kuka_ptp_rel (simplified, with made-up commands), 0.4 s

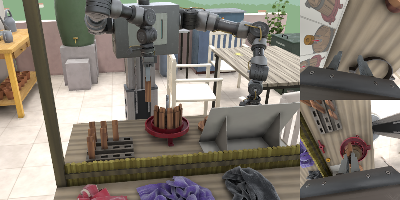R joints 111 6 -102 130 -69 10 130, 357 -56 326, 0 0 -100, -99 12 0, 8. L joints 79 56 -122 87 -48 -4 -142, 455 480 50, 0 0 -100, -99 -12 0, 48. Torso joints 868. Base. Camera 1662 -349 802, -89 21 -41, 23 97 -2

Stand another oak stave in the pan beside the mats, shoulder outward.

R: PTP_REL {A1 2.27, A2 -12.48, A3 4.34, A4 -4.37, A5 1.16, A6 2.73, A7 9.46}
R: GRIP(0.0)
L: PTP_REL {A1 -0.08, A2 -0.08, A3 -0.01, A4 -0.21, A5 0.07, A6 0.11, A7 -0.08}
